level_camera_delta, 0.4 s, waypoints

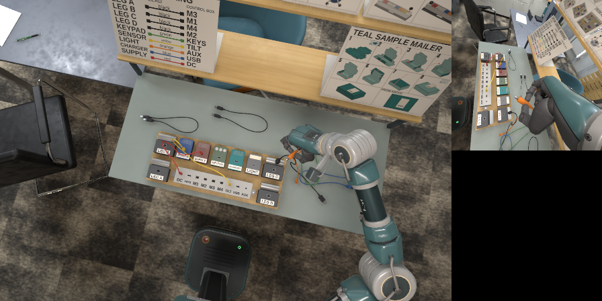R 193 827 128, -2 97 -23, -66 16 73, 0, tips 20 35 106, 20 56 108, 7 45 63, -10 43 56, -22 42 51. Base. Camera 2155, -1 99 16, 100 1 0

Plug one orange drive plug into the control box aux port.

R519400540530488480499t501511495i501489493m500500500r500500500l500500500 B500500500
